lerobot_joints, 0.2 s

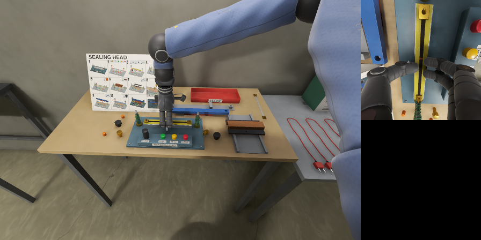R joints 111 18 -113 109 -68 14 6, 690 14 38, 0 0 -100, -99 12 0, 9, tips 0 -16 158, 15 15 160, -15 16 160. Torso joints 603. Base. Head -4 43. Camera 139 -9 574, 72 -5 -69, -7 -100 0
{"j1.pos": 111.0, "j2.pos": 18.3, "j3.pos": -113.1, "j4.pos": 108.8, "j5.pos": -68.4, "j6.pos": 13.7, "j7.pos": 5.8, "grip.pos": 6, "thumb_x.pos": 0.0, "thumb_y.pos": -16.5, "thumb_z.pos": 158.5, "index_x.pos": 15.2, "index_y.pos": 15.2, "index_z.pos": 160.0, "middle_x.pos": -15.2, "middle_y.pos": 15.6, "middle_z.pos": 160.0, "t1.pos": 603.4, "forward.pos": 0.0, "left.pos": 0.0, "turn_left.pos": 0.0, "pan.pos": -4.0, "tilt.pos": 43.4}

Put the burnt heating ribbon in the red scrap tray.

{"j1.pos": 110.9, "j2.pos": 18.3, "j3.pos": -113.1, "j4.pos": 108.7, "j5.pos": -68.3, "j6.pos": 13.7, "j7.pos": 5.7, "grip.pos": 1, "thumb_x.pos": 0.0, "thumb_y.pos": -12.5, "thumb_z.pos": 158.5, "index_x.pos": 15.2, "index_y.pos": 10.3, "index_z.pos": 160.0, "middle_x.pos": -15.2, "middle_y.pos": 10.7, "middle_z.pos": 160.0, "t1.pos": 603.3, "forward.pos": 0.0, "left.pos": 0.0, "turn_left.pos": 0.0, "pan.pos": -4.0, "tilt.pos": 43.4}
